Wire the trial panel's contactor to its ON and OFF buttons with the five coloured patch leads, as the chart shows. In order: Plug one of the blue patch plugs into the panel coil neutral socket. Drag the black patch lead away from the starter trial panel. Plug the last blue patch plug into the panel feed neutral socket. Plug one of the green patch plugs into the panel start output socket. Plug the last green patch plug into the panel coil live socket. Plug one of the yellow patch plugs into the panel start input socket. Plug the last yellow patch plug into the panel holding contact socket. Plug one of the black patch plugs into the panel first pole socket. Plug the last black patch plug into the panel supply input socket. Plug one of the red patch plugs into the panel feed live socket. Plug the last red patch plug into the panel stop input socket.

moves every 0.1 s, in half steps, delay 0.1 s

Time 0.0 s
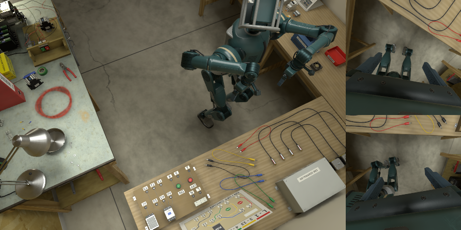C566 R598790409501600499424500435110e528750435 L673806443500600499424500435110e725769494

hold
R500506500 L500506500
R500520500e500518500 L500520500e500518500
R500536500e500536500 L500536500e500536500
R500544500e500544498 L500546500e500544500
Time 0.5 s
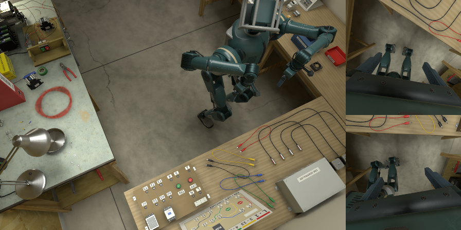C566 R598794409501600499424500435110e528755435 L673811443500600499424500435110e725773494

R500546500e498544498 L500546500e502544500
R500544500e500542500 L500544500e500542500
R500532500e502536504 L500532500e498536500
R500514500e502522504 L500514500e498520500
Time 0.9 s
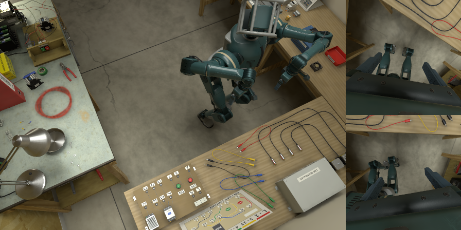C566 R598803409501600499424500435110e528762434 L673820443500600499424500435110e725781494

hold
hold
hold
hold
hold
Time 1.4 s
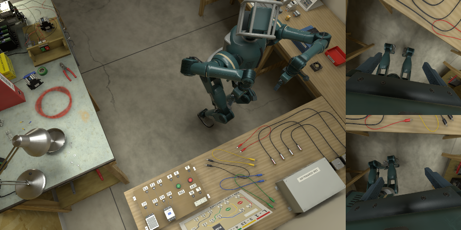C566 R598804409501600499424500435110e528765435 L673820443500600499424500435110e725783494

B500498501
B501493503
B502488506
B503483508
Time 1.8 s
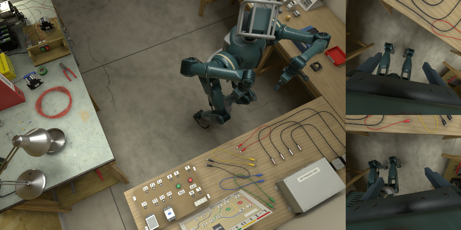C566 R597804408501600499425500434110e528765433 L672820442500600499425499434110e724783493

B504478509
B505474511
B505471513
B506468515
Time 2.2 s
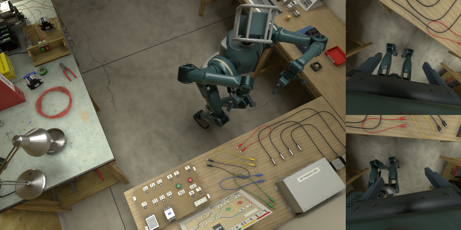C566 R593804397501600499427500431110e523765420 L667820434500600499427500431110e717783487

B506467515
B506465516
B506465516
B507465516
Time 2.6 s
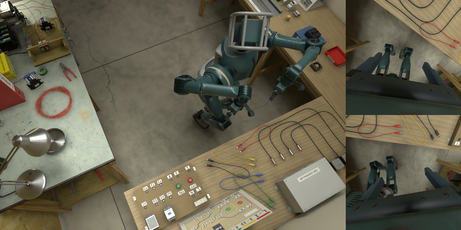C566 R590804386501600499430500428110e519765407 L662820426500600499430500428110e710783482

B507466515
B506468515
B505470514
B504473512
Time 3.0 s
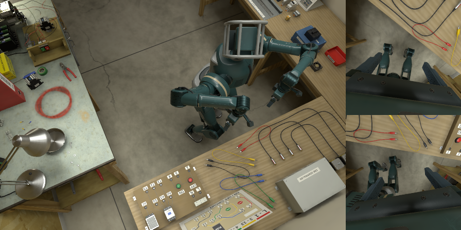C566 R586804371501600500434500425110e514765387 L656820415500600499434500425110e700783472

B504477510
B504482508
B503487506
B501492504
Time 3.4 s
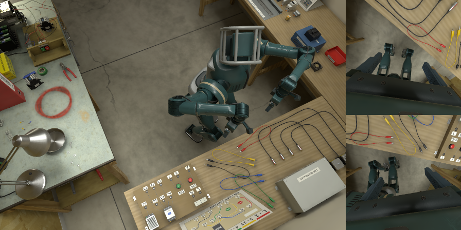C566 R584804363501600500436500423110e512765377 L653820409500600500436500423110e696783468

hold
hold
hold
hold
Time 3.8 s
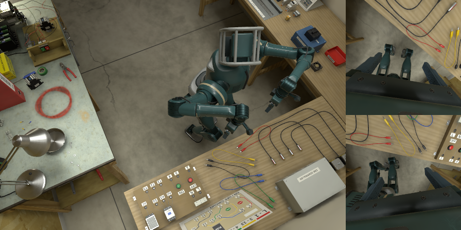C566 R584804363501600500436500423110e511765377 L653820409500600499436500423110e696783468

hold
R504506494500506498460
R512514488500516496460
R522524478500528494460
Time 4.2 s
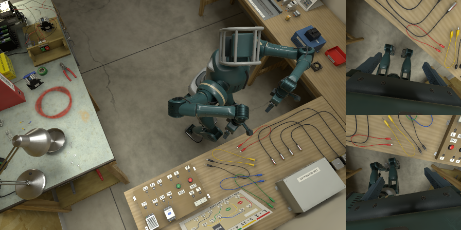C566 R586805362503600500432501427099e512765376 L653820409500600499436500423110e696783468

R530534468502538490460
R538544460502550488460
R545548454504556486460e520488492
R547550453504558484460e524486490
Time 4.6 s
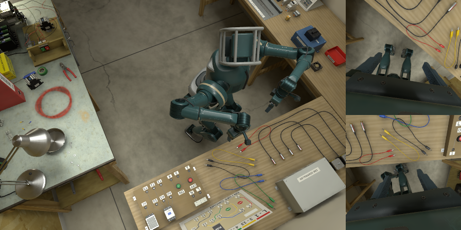C566 R594814353511599500411510455063e515763374 L653820409500600499436500423110e696783468

R545550452506558484463e526490486
R545550452508558484500
R547550453510558484500
R547550453512558484500
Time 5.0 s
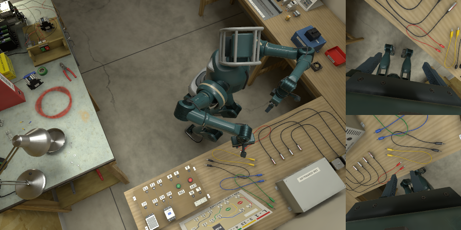C566 R604826343522598499402522499027e522761370 L653820409500600499436500423110e696783468

R545550452512558484500
R547550453514558484500
R547550453516558484500e546498473
R547550453516556484500
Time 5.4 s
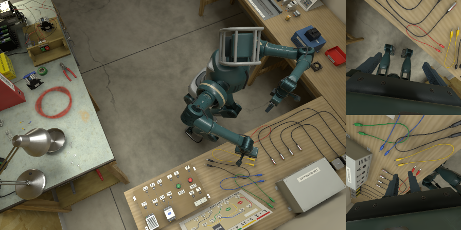C566 R614837332532595498415530543026e531761364 L653820409500600499436500423110e696783468

R547550453518556484500
R547550453520554484500
R547550453522554482500
R547548453524554482500
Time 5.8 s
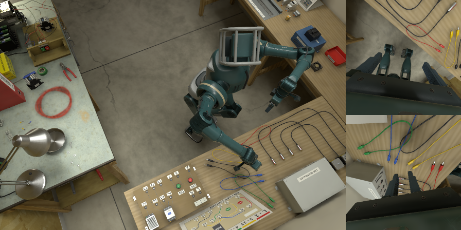C566 R624848321542590497445529578026e541765356 L653820409500600499436500423110e696783468

R547548453526554482500
R547552453526552482500
R545554454526550482500
R540556460526546484500
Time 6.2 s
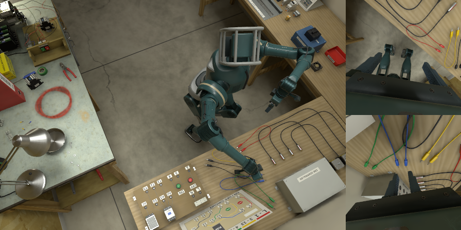C566 R633860311552585496483515597026e550774348 L653820409500600499436500423110e696783468

R536558468524540486500
R528554478518530488500
R520548486512520492500
R512532494506510496500
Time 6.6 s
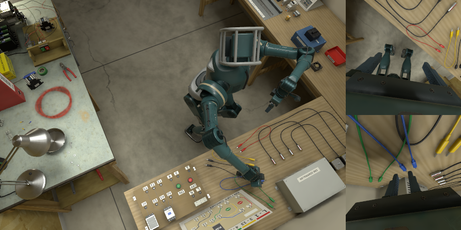C566 R639871306558582495506502600026e555782343 L653820409500600499436500423110e696783468

R506518498
R502508498
R502502500
hold
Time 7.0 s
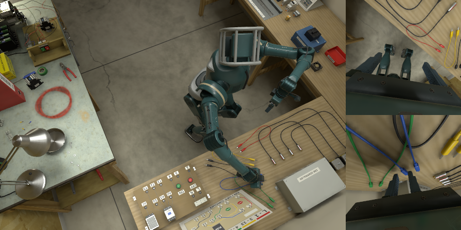C566 R640875305558581495509500600026e557786342 L653820409500600499436500423110e696783468

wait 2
R502502500
R506504502500502500500
R508504502
R508504502502502500500
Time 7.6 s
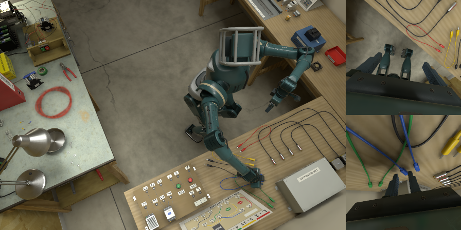C566 R641875306558581494509500600026e558786342 L653820409500600499436500423110e696783468

R508504502
R504508502500502500500
R502510502
R502512502
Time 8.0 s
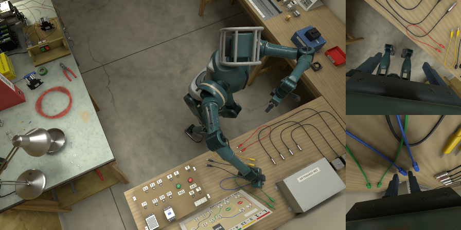C566 R643877306558581494511500599026e560787342 L653820409500600499436500423110e696783468

R502512500
R502512500
R502510502
R500500500
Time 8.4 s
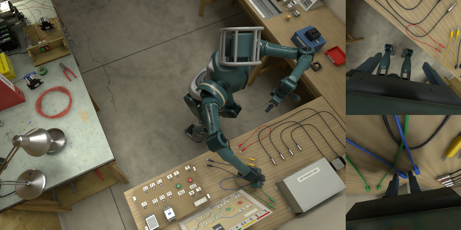C566 R643879306558581494511500599026e560788341 L653820409500600499436500423110e696783468

hold
hold
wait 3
R500500502500500500474
hold
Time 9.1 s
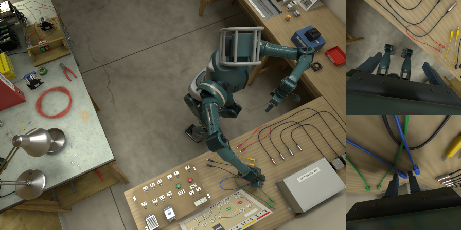C566 R643879306558581494511500599026e560788341 L653820409500600499436500423110e696783468

hold
hold
hold
hold
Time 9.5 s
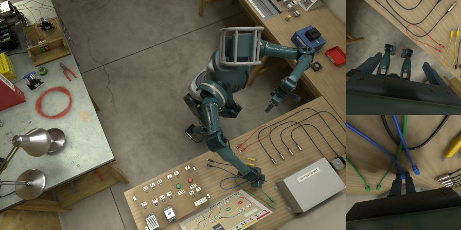C566 R643879306558581494511500599011e560788341 L653820409500600499436500423110e696783468

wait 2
R496488500
R492474504496498500500
R480454512490492502500
R466438520482488504500
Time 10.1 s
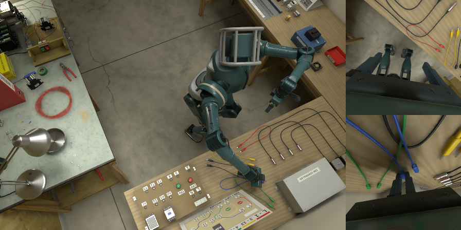C566 R642875307558581493509502600011e557783343 L653820409500600499436500423110e696783468

R446434527472482508500
R426438533464478512500
R408452531462474514500
R396466525460472518500
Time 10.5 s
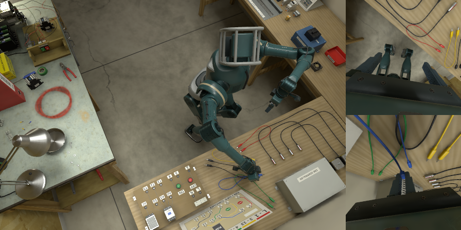C566 R628860313555581482494525597011e546765354 L653820409500600499436500423110e696783468

R390480513460472520500
R388486503460472520500
R386492491460472522500
R384494481460472524500
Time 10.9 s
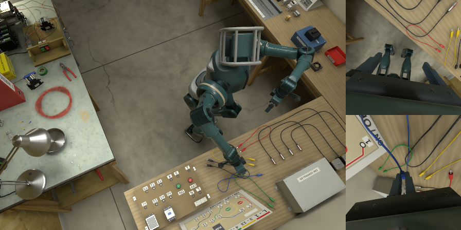C566 R607856316550581470473548583011e537757364 L653820409500600499436500423110e696783468

R384496475462474526500
R384498473464474528500
R386500471464474530500
R386500467464474532500
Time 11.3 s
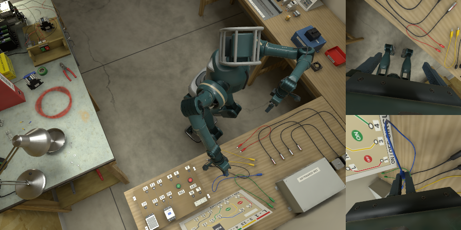C566 R578855311542578454444562555011e525755376 L653820409500600499436500423110e696783468

R386498465466474532500
R386498463468476534500e478502518
R384500461468478536500e504496504
R388498459468478536500e514496492
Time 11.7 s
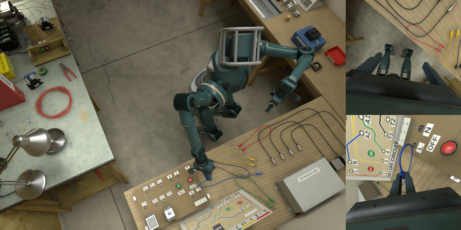C566 R553855304533574441421556526011e520755379 L652820409500600499436500423110e696783468

R390498459470478536500
R388498457472478540500
R390498455474480540500
R395498453474482540500
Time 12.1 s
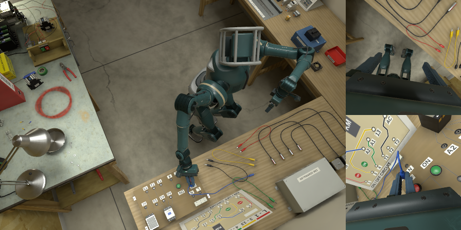C566 R528855294524567430406533500011e521757376 L653820409500600499436500423110e696783468

R402506455476484538500
R414516461482488532500
R434526469488492524500
R456530480492494516500
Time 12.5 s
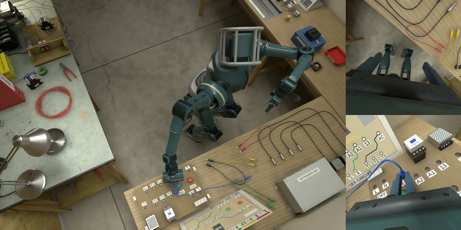C566 R508857285515561422401506485011e517765370 L653820409500600499436500423110e696783468

R478524490494498508500
R492514496498500502500
R498506500
R500502500
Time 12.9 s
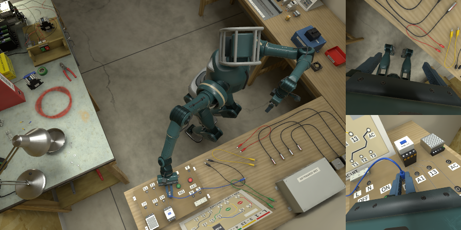C566 R503861283514559420401500483011e515769368 L653820409500600499436500423110e696783468

hold
hold
hold
R504502498
R506504496
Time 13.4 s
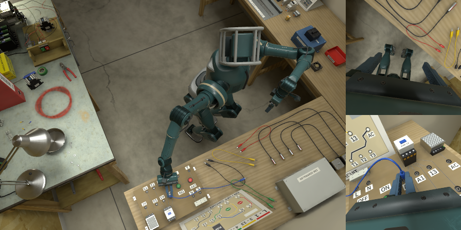C566 R504862283514559420401500483011e515769368 L653820409500600499436500423110e696783468

R504508496
R502512498
R502514500
R500514500
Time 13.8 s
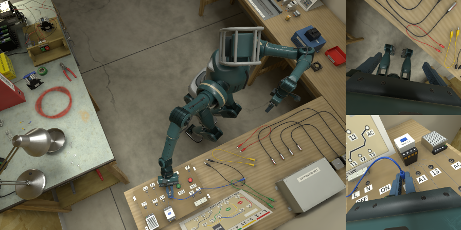C566 R504863283514559420401500483011e515770367 L653820409500600499436500423110e696783468

hold
hold
R500504500
R500496500
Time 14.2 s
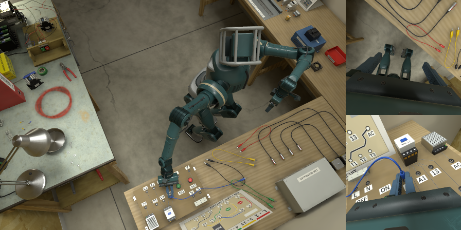C566 R504863283514558420401500483011e515771367 L653820409500600499436499423110e696783468

R500494504
R500494506
R500500506
R500504502
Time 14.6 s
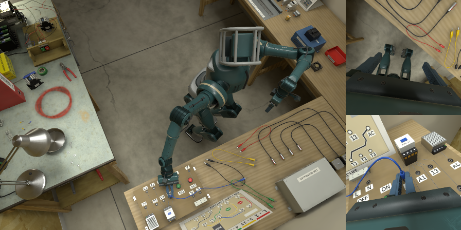C566 R504863284514559420401500483011e515770367 L653820409500600499436500423110e696783468

R500508500
R500510500
R500508500
hold
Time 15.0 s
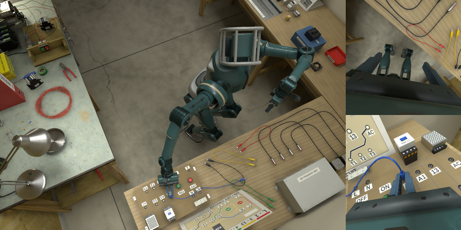C566 R504864283514558420401500483011e515771367 L653820409500600499436500423110e696783468

R500506502
hold
hold
R500502500
